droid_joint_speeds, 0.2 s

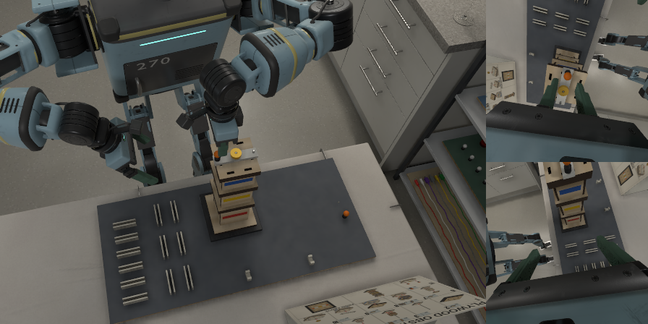R joints 132 62 -104 128 -68 55 -22, 394 -149 346, 8 56 -82, 99 -12 1, 110. L joints 135 15 -95 93 -67 90 -20, 447 15 403, 0 0 -100, -99 13 0, 33. Torso joints 452. Base. Camera 984 -207 1250, -47 25 -84, 38 92 7

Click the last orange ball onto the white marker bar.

[0.00, 0.00, 0.00, 0.00, 0.00, 0.00, 0.00, 0.00, 0.00, 0.29, 0.01, 0.17, -0.02, 0.06, -0.10, 0.70, 0.000, 0.000, 0.000, 0.00]
